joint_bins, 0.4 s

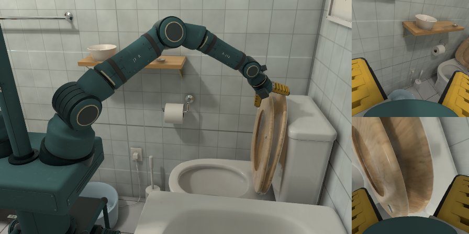R joints 34 42 -37 68 25 18 115, 469 -811 895, 32 -58 -74, -24 -81 53, 87. L joints 41 -16 -18 138 69 72 44, 336 351 1085, 83 -52 -21, -54 -84 0, 87. Torso joints 6. Camera -685 -594 1327, 90 14 -42, 15 -99 -1

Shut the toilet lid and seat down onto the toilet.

141 148 133 101 133 134 130 255 128 128 128 128 128 128 128 254 128
